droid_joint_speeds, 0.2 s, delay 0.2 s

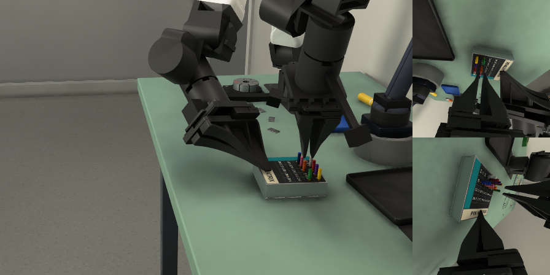R joints 46 25 114 9 42 26, 238 82 34, -28 78 -56, -42 43 80, 0. L joints 53 -18 132 49 75 -40, 183 109 66, -3 -38 -92, 100 -9 0, 9. Camera 487 815 397, -20 -90 -39, -98 20 3

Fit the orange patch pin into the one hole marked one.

[0.00, 0.00, 0.00, 0.00, 0.00, 0.00, 1.00, 0.01, 0.03, 0.04, -0.09, 0.02, 0.04, 0.88]
